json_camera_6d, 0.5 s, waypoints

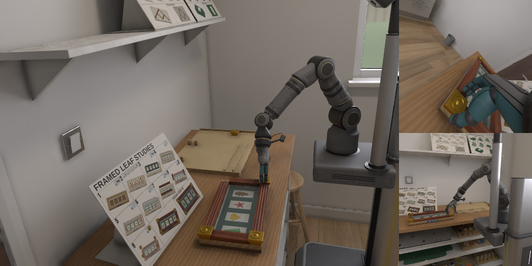R 257 170 1275, 7 93 36, -26 37 -89, 52, tips 13 7 104, 18 72 105, 4 71 105. Base. Camera 702, -7 -93 -36
{"arm": {"position": [0.257, 0.170, 1.275], "rotation": [0.964, 0.032, -0.266, -0.258, 0.367, -0.894], "gripper": 0.052, "thumb": [0.013, 0.007, 0.104], "index": [0.018, 0.072, 0.105], "middle": [0.004, 0.071, 0.105]}, "base": [0.000, 0.000, 0.000]}

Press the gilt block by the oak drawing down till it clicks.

{"arm": {"position": [0.267, 0.157, 1.303], "rotation": [0.963, 0.033, -0.267, -0.259, 0.369, -0.892], "gripper": 0.053, "thumb": [0.013, 0.006, 0.104], "index": [0.018, 0.072, 0.105], "middle": [0.004, 0.071, 0.105]}, "base": [0.000, 0.000, 0.000]}
